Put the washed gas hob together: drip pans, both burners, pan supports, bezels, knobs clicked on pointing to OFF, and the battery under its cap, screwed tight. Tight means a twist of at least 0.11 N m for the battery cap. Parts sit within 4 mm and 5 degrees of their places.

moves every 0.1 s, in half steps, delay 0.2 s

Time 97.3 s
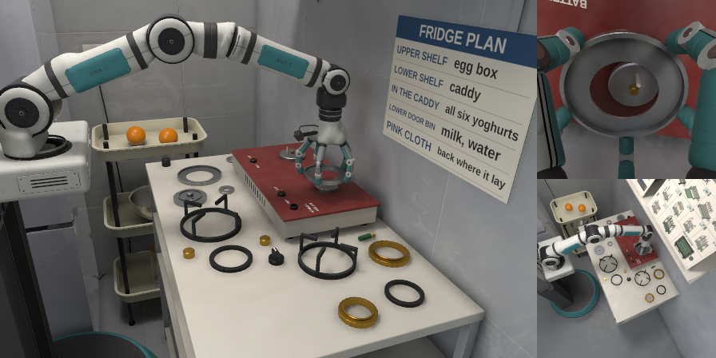C525 R542620534499600499538501592114t500432647i562479646m537551646r462552647l436479646e446533513

R500516500
hold
hold
hold
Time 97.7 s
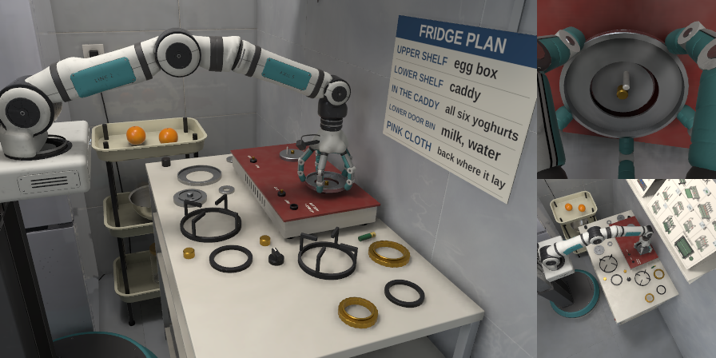C525 R543625536500600500538500592114t500432647i562479646m537551646r462552647l436479646e447536514

hold
hold
R498498497
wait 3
R496500498
R496504498
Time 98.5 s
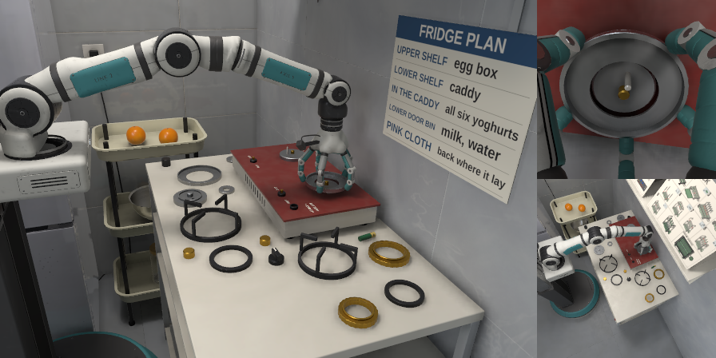C525 R543625536500600500538500592114t500432647i562479646m537551646r462552647l436479646e447536514

R498508497
R498510497
R498508497
R497508499
